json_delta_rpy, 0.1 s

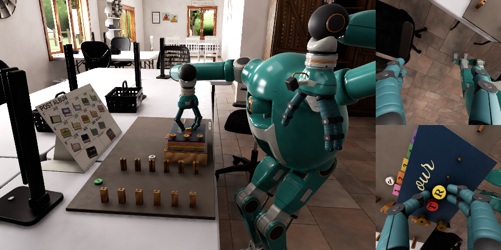R 409 -124 873, -2 1 -100, -100 -9 2, 33, tips 0 -25 145, 12 25 146, -12 25 147. L 319 424 1053, 0 0 -100, 0 -100 0, 126, tips 0 75 145, 12 -74 147, -12 -74 147. Base. Camera 776 847 1275, -33 -88 -35, -94 35 1

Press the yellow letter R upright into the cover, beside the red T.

{"right": {"position": {"x": 0.0, "y": 0.1, "z": 3.1}, "rotation": {"roll": -0.1, "pitch": -0.5, "yaw": 0.0}, "grip": 0.27}}
